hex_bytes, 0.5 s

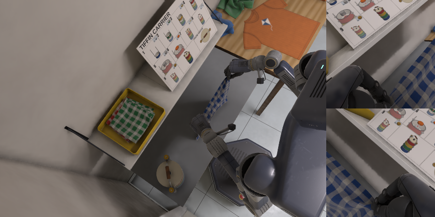R 195 1168 582, -27 96 -2, -94 -25 24, 0, tips 15 45 125, 24 50 126, 5 53 126, -10 43 56, -22 41 51. L 37 1169 348, -2 96 28, 54 25 -81, 0, tips 17 -38 125, 23 -46 124, 8 -49 126, -10 -43 56, -22 -41 51. Base. Camera 1484, -12 93 34, 99 13 0

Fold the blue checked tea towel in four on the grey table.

83181D6C37E47F4801FFF8008008008008008008008008008008008008008008008427E06C581E7F2804FFF800800800800800800800800800800800800800800800800800800
